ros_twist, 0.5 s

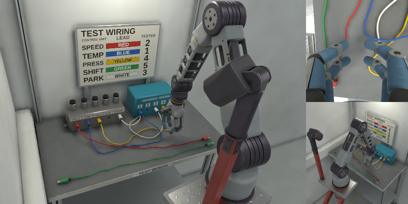R 622 -55 90, 0 6 -100, 99 10 1, 27, tips 18 -22 146, 18 22 147, -18 21 146, -18 -21 147. Base. Camera -124 626 905, 67 -49 -56, -53 -84 10

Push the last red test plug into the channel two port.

twist: {linear: {x: -0.104, y: -0.224, z: -0.004}, angular: {x: -0.01, y: -0.01, z: -0.51}}
gripper: {position: 0.027}
thumb: {thumb_x: 0.000, thumb_y: 0.000, thumb_z: 0.000}
index: {index_x: 0.000, index_y: 0.000, index_z: 0.000}
middle: {middle_x: 0.000, middle_y: 0.000, middle_z: 0.000}
ring: {ring_x: 0.000, ring_y: 0.000, ring_z: 0.000}
cmd_vel: {linear: {x: 0.000, y: 0.000}, angular: {z: 0.000}}
